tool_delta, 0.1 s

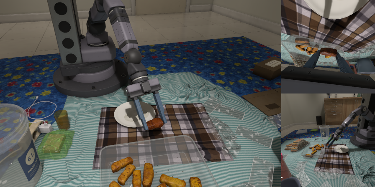R 53 508 561, 31 73 -61, 92 -6 40, 67. Camera 623, 0 55 83, 100 0 0

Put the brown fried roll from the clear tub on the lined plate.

R543500469498504498499
